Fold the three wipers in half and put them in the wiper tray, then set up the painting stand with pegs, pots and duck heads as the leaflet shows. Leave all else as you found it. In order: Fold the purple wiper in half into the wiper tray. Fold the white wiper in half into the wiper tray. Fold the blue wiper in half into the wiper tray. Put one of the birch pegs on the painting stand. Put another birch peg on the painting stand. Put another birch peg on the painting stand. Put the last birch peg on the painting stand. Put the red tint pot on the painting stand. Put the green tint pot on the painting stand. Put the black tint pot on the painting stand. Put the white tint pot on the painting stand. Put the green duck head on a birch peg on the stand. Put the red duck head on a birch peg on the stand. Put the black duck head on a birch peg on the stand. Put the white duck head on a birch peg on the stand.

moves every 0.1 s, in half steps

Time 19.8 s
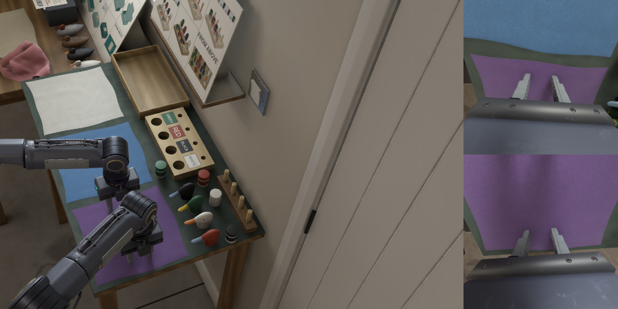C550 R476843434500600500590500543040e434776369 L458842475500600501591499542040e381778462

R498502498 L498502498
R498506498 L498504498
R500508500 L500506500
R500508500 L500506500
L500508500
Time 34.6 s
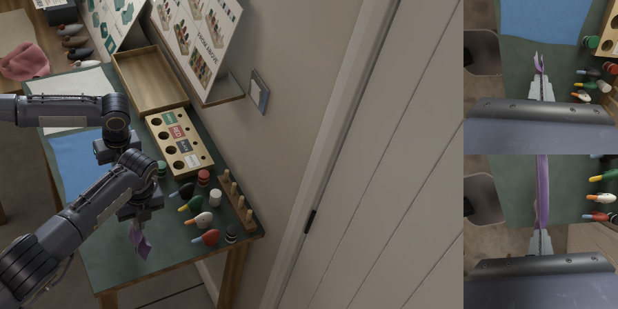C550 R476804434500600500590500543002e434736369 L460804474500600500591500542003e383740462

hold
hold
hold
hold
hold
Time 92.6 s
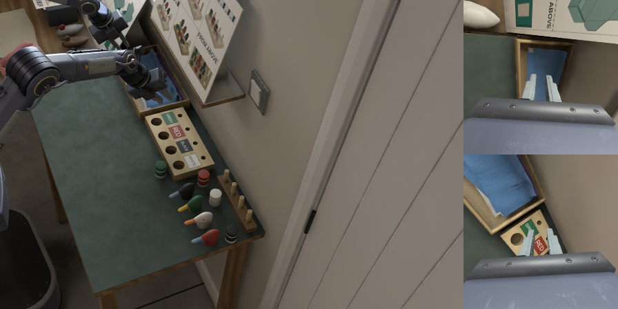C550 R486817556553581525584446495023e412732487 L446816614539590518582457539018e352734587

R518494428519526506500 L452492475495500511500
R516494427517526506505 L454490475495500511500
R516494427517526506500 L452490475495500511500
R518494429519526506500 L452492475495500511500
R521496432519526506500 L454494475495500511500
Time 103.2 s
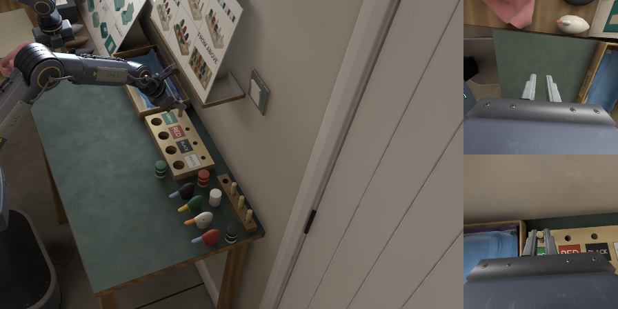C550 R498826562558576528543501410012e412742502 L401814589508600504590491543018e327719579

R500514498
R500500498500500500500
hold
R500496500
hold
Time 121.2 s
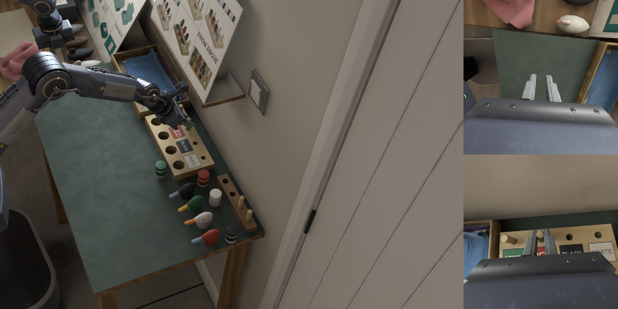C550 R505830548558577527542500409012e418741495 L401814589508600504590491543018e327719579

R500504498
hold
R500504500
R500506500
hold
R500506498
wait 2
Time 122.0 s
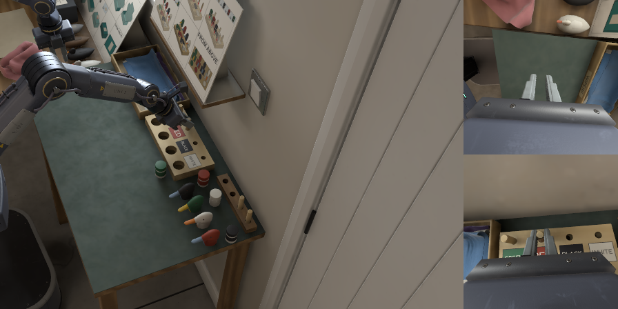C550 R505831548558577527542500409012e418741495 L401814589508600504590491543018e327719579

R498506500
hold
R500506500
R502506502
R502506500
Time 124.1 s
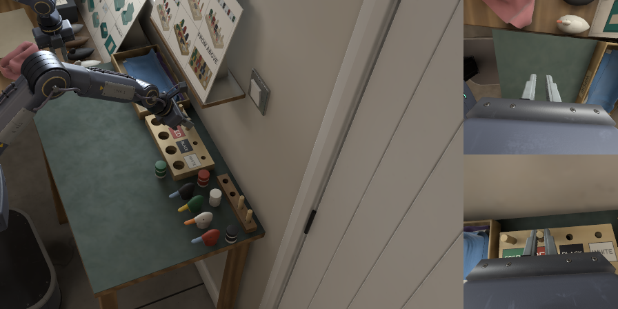C550 R505831548559576527542499409012e417741496 L401814589508600504590491543018e327719579

R500508504
hold
R502506502
R504506502
hold
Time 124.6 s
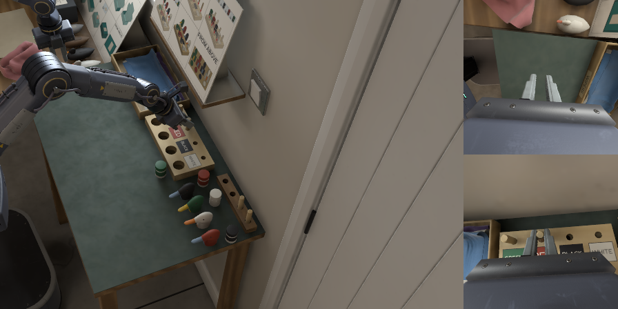C550 R505831548558577526542499409012e418742496 L401814589508600504590491543018e327719579

R506506501
hold
R506506499
R506506497
R502504496
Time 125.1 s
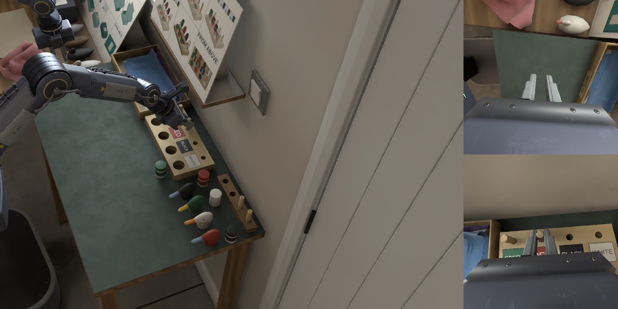C550 R505831548557577527542500409012e418742495 L401814590508600504590491543018e327719579

R500504496
R496506496
hold
R494506495
hold
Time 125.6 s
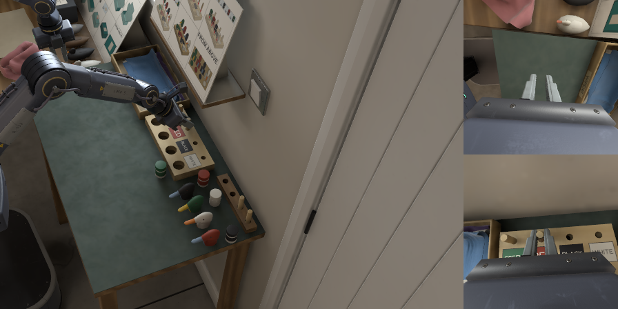C550 R505831548559576527542500409012e417741495 L401814590508600504590491543018e327719579

hold
hold
R496508496
R496510496
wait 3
R497510494
R493510493
hold
R492510495
R490508495
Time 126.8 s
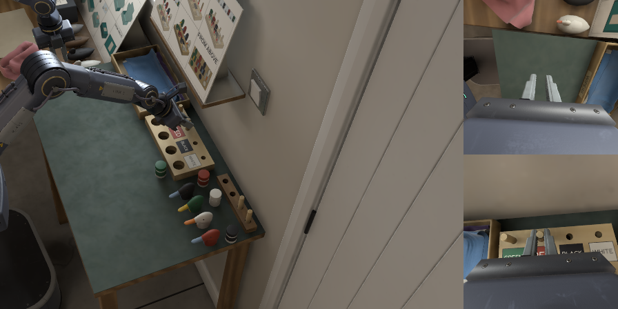C550 R505831548559576528542500409012e417741496 L401814590508600504590491543018e327719579

R488510497
hold
R486510498
R486510500
R486510502
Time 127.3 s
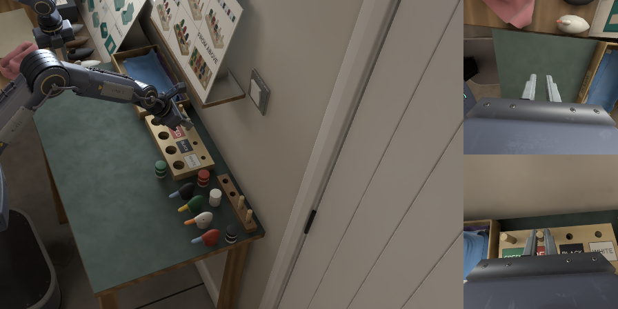C550 R505831548560575527542499409012e416741497 L401814589508600504590491543018e327719579

R488508503500500504500
R492508503500500502500
R496506504
R498504502500500502500
R500502500
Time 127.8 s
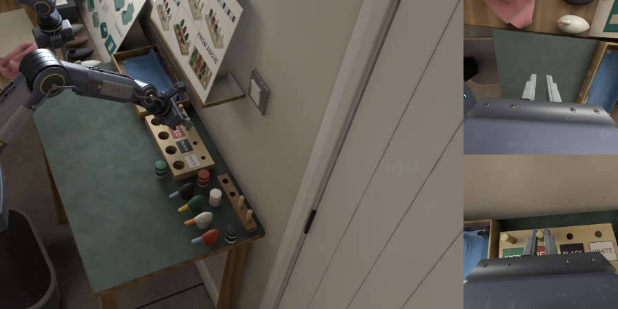C550 R505831548560575526542499409012e416741497 L401814589508600504590491543018e327719579

R502502500
R502504498502500500500
R500506498
hold
R502506502
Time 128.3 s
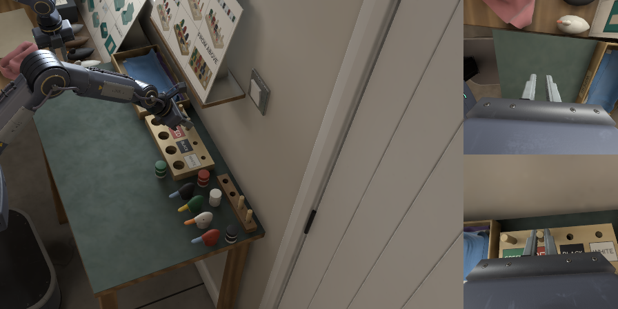C550 R505831548560575527542500409012e417741497 L401814589508600504590491543018e327719579

hold
R506506501
hold
R506506499
R508506499
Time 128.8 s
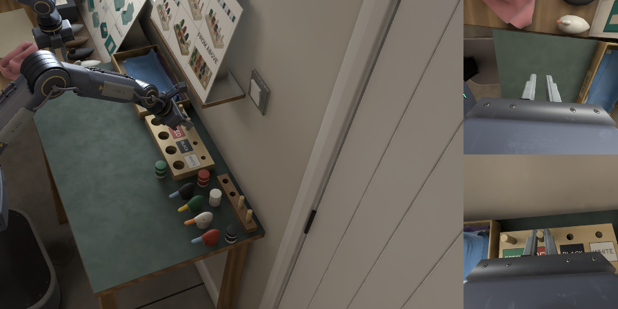C550 R505831548559576527542500409012e417742496 L401814589508600504590491543018e327719579

hold
R508504497
R506504497500502498500
R502504496
R499504494
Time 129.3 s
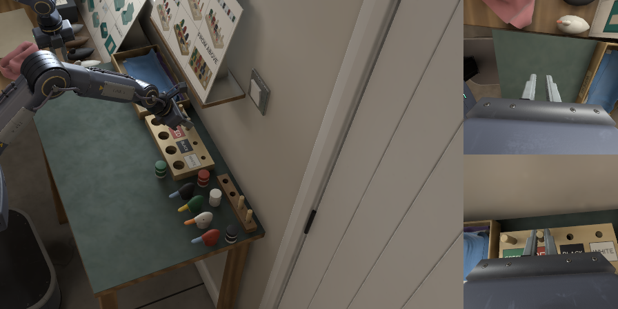C550 R505831548559576527542500409012e417742496 L401814590508600504590491543018e327719579

R497506494500500498500
R495506493
R494506495
hold
hold
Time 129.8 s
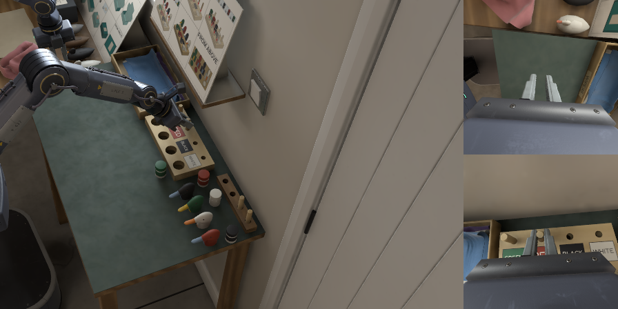C550 R505831548561575528542500409012e416741497 L401814590508600504590491543018e327719579

R496508496
R496508496498504502500
R496508496498502502500
R496508496498496502500
R496508496498492502500
R496508496498496502500
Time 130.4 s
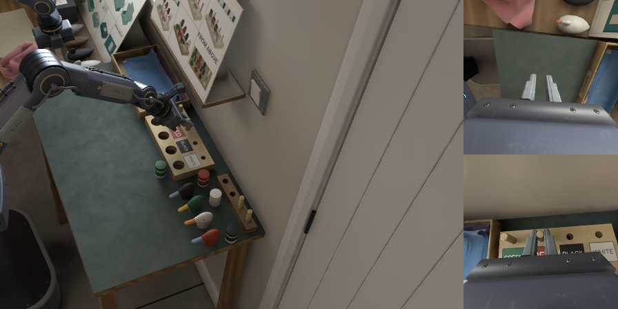C550 R505831548560575528543499410012e416741496 L401814589508600504590491543018e327719579

R497508494498504502500
R497508494500508502500
R496508496
R496508498498498504500
R498508498498494504500
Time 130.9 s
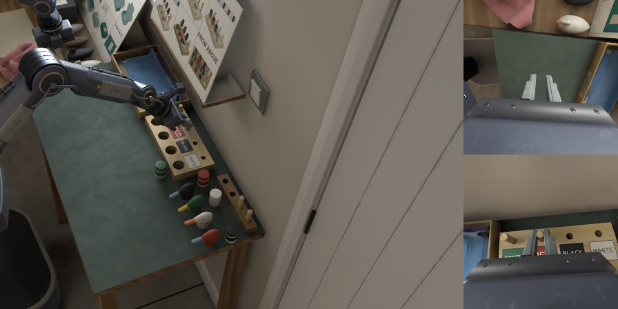C550 R505831548561575527542499409012e416741497 L401814590508600504590491543018e327719579

R496508496
R496508496500502500500
R498508498498506500500
R498508496498506502500
R500508496500500502500
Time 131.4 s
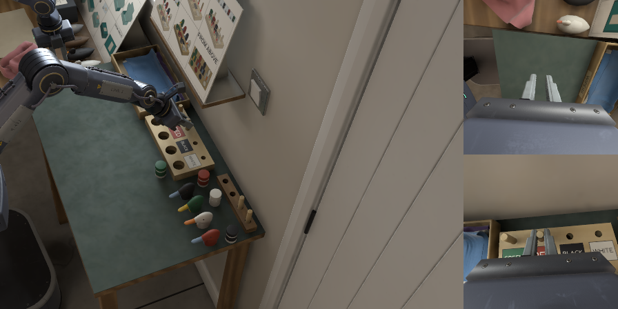C550 R505831548561575526541499409012e415741498 L401814590508600504590491543018e327719579

R500508496500494502500
R498508496
R498508496498500500500
R501506494498506500500
R499508494500508502500
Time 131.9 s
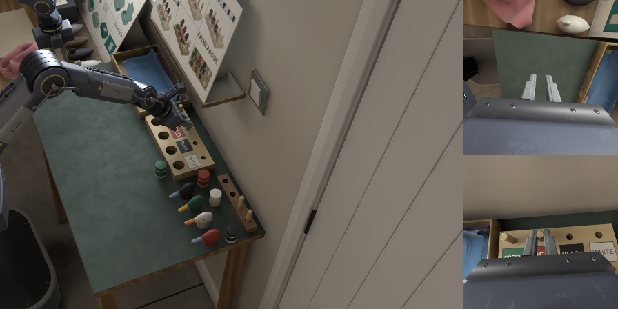C550 R505831548560575527542499409012e416741497 L401814590508600504590491543018e327719579

R499508494500502502500
R496506496498494500500
R494508495
R496508496498498502500
R496508496498504502500
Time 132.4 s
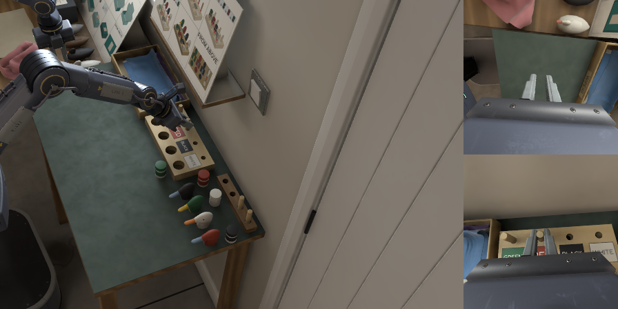C550 R505831548560575529543499410012e416741496 L401814590508600504590491543018e327719579

R496508498498508502500
R494508497498504502500
R496508500500496504500
R498508500500492504500
R498508500500496502500
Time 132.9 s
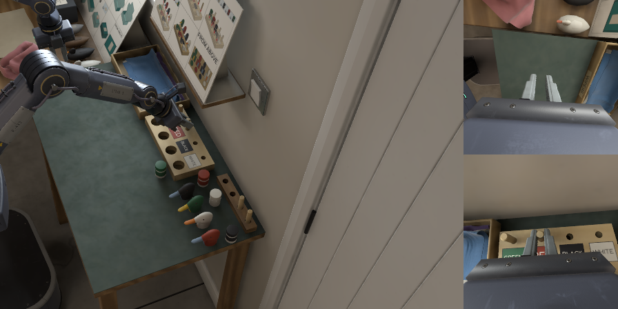C550 R505831548560575528543499410012e417741496 L401814589508600504590491543018e327719579

R498508500500504500500
R498508500500508500500
R500506498
R502506498500498502500
R500506498500492502500
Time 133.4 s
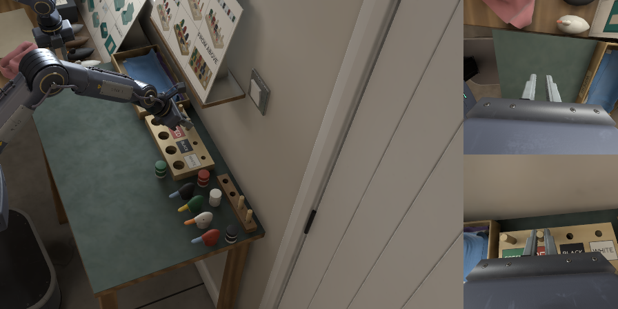C550 R505831548560575527541499409012e416741497 L401814590508600504590491543018e327719579

R500508496
R499508494500502500500
R499506494500508500500
R497506492
R497508494498500502500
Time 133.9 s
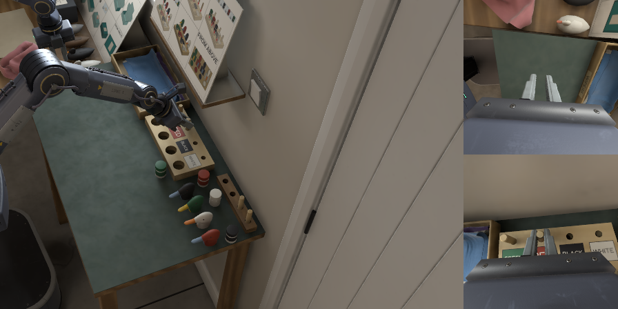C550 R505831548561575527541500409012e416741497 L401814590508600504590491543018e327719579

R495508493498494502500
R493508493498494502500
R492508495498500502500
R493508493498506502500
R492510495498508502500
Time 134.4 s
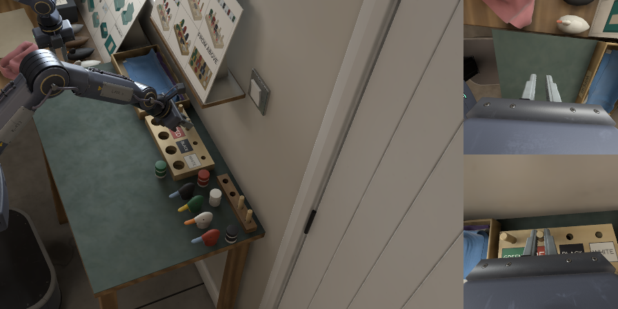C550 R505831548561574528542500409012e416741497 L401814590508600504590491543018e327719579

R492510497498504504500
R490510499498496504500
R492508499498492504500
R492510499498496504500
R492510501498504504500
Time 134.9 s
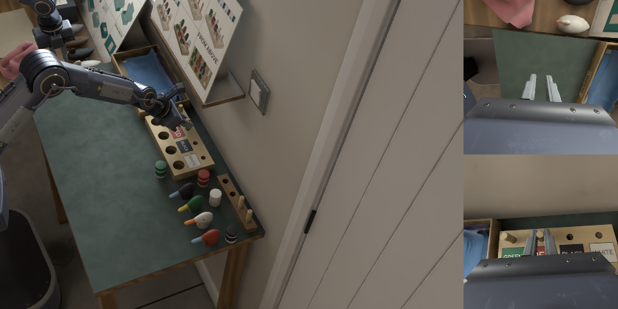C550 R505831548561574529544499410012e416741497 L401814589508600504590491543018e327719579

R494510501500508504500
R494508501
R496508504500498504500
R496508504500492502500
R498508504
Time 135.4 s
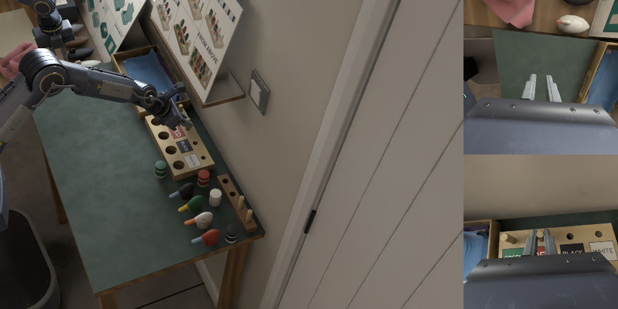C550 R505831548560575527542499409012e416741497 L401814589508600504590491543018e327719579

R500508502502500502500
R500508500500506502500
R502506500
R500506500500500500500
R500506498502494500500
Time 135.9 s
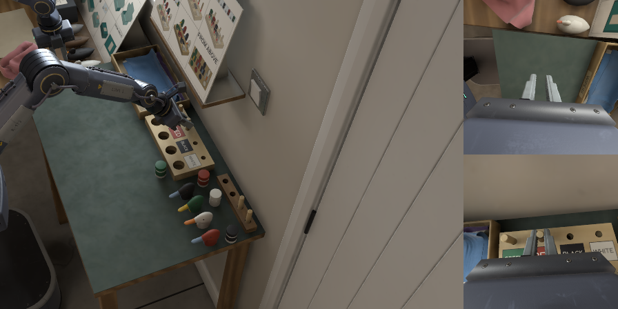C550 R505831548560575526541499409012e416742498 L401814590508600504590491543018e327719579

R500506496
R500506496500500500500
R498508496498506500500
R499508494
R499506494
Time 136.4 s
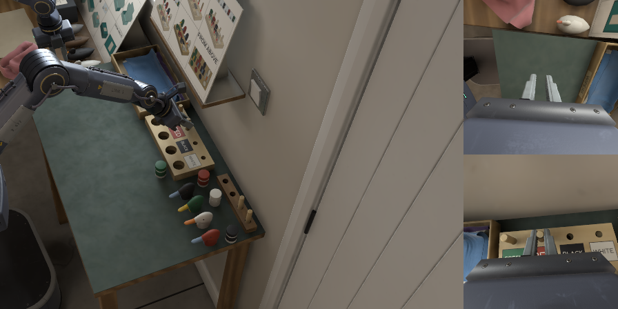C550 R505831548560575527541499409012e416741497 L401814590508600504590491543018e327719579

R496508496500496502500
R496508496498494502500
R499508494498498500500
R497508494498504502500
R497508494498508502500
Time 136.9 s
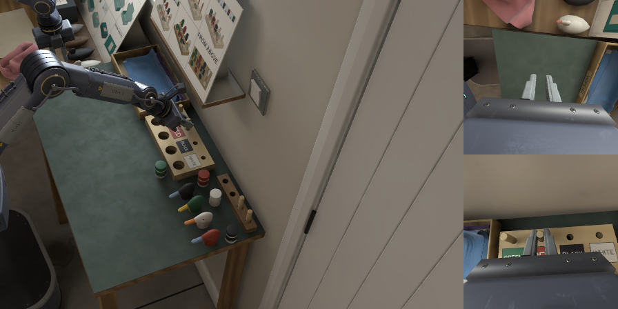C550 R505831548560575528543500410012e416741496 L401814590508600504590491543018e327719579

R497508494498504502500
R496508496498496502500
R496508496498494502500
hold
R499508494498504502500
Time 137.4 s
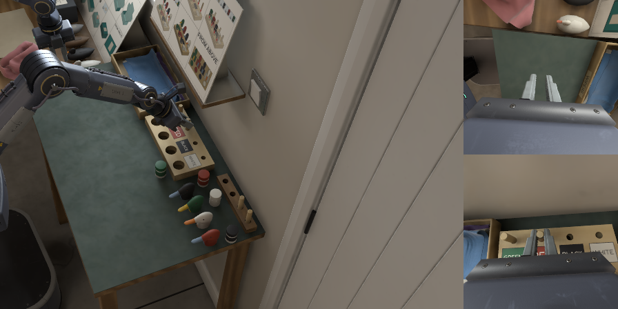C550 R505831548560575528543499410012e416741496 L401814589508600504590491543018e327719579

R499508494500508502500
R498508496
R498508496498498502500
R498508496498494502500
hold
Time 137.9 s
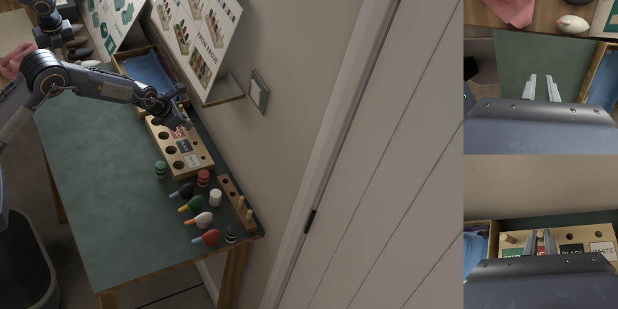C550 R505831548560575528543500410012e416741496 L401814590508600504590491543018e327719579

hold
R498506496
R498504496498502502522
hold
hold
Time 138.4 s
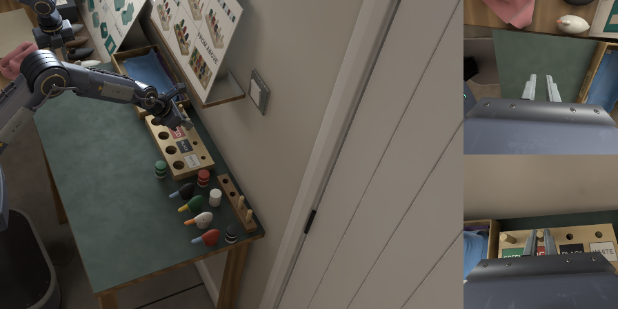C550 R505831548560575528542500409012e416741496 L401814590508600504590491543018e327719579

hold
hold
hold
R496496498
R494492497
R490486495
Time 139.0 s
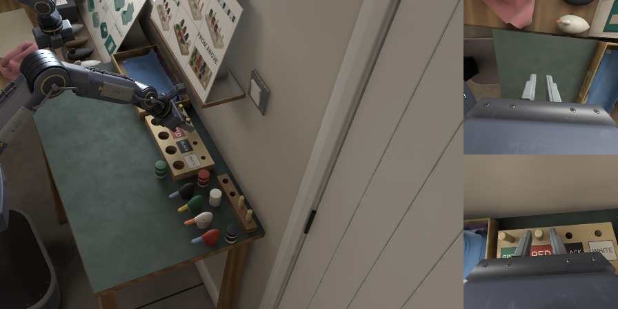C550 R504831547559576527542499409034e416741496 L401814589508600504590491543018e327719579

R483478492
R479472490
R477468489
R477468489
R481474490
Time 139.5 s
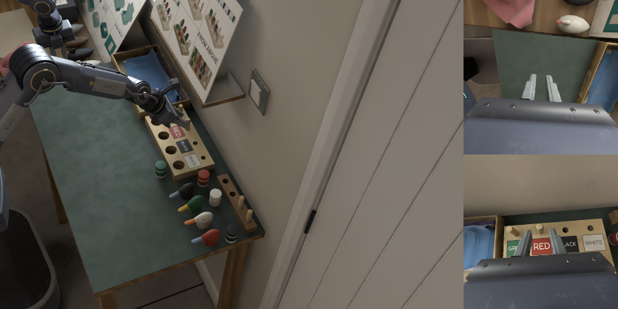C550 R500825545560576527542499409034e411735494 L401814589508600504590491543018e327719579

R487482493
hold
hold
hold
R503498490
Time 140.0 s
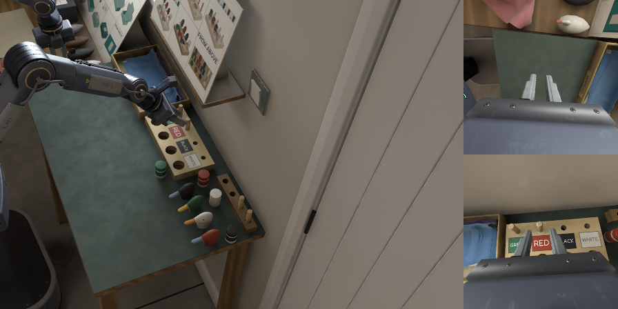C550 R498822544559576527542499409034e410733493 L401814590508600504590491543018e327719579

R510496481
R522496462
R534496447
R546494429
R551494421
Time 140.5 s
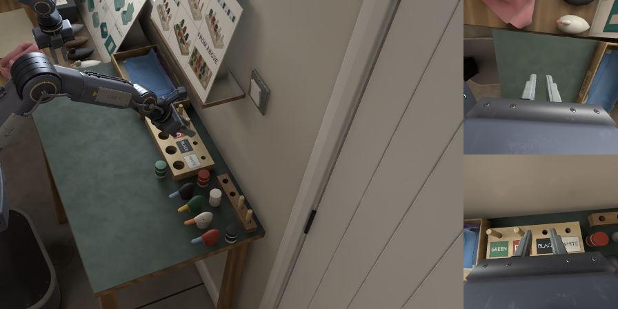C550 R507822531560576527542499409034e415733484 L401814589508600504590491543018e327719579

R553494417500500502500
R553494417
R553494415
R552496413
R548498411
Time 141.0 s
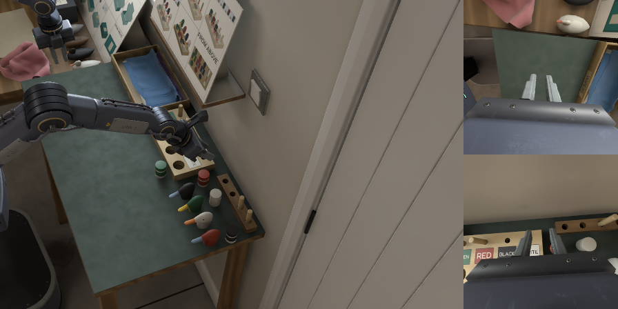C550 R521821509559576527542499409034e425736465 L401814589508600504590491543018e327719579

R544500412
R544500410
R542500408
R540502410
R540502414
